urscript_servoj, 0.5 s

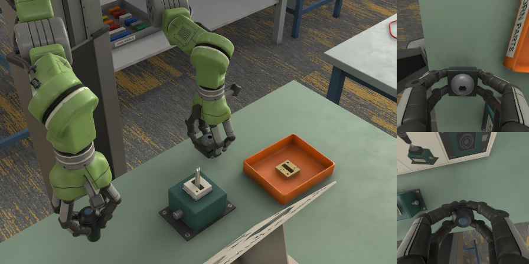R joints 34 -29 82 57 125 141 -155, 394 -405 161, 0 0 -100, -40 -91 0, 12, tips 19 -14 145, 18 15 145, -18 14 145, -18 -13 145. L joints -34 -12 34 82 133 130 -27, 383 -10 40, 0 0 -100, 97 -26 0, 47, tips 19 31 146, 18 -32 146, -18 -32 146, -18 31 146. Torso joints 828. Base. Camera 854 -740 827, -43 62 -65, 82 57 0
servoj([0.5856, -0.5061, 1.4244, 0.9997, 2.1825, 2.4694, -2.7007]) # right
rq_move(230) # right
set_thumb([0.019, -0.014, 0.145]) # right
set_index([0.018, 0.015, 0.145]) # right
set_middle([-0.018, 0.014, 0.145]) # right
set_ring([-0.018, -0.013, 0.145]) # right
servoj([-0.6005, -0.2131, 0.5884, 1.4303, 2.3251, 2.2639, -0.4781]) # left
rq_move(160) # left
set_thumb([0.019, 0.031, 0.146]) # left
set_index([0.018, -0.032, 0.146]) # left
set_middle([-0.018, -0.032, 0.146]) # left
set_ring([-0.018, 0.031, 0.146]) # left
set_torso([0.828])
set_base([0.000, 0.000, 0.0000])

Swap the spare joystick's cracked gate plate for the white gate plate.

servoj([0.5856, -0.5027, 1.4231, 0.9972, 2.1827, 2.4692, -2.7004]) # right
rq_move(255) # right
set_thumb([0.016, 0.007, 0.135]) # right
set_index([0.026, -0.015, 0.129]) # right
set_middle([-0.010, -0.014, 0.130]) # right
set_ring([-0.010, 0.014, 0.130]) # right
servoj([-0.6500, -0.1836, 0.9289, 1.2676, 1.9987, 2.6941, -0.7553]) # left
rq_move(190) # left
set_thumb([0.018, -0.005, 0.130]) # left
set_index([0.018, 0.017, 0.120]) # left
set_middle([-0.018, 0.018, 0.120]) # left
set_ring([-0.018, -0.018, 0.120]) # left
set_base([0.000, 0.000, -0.0001])
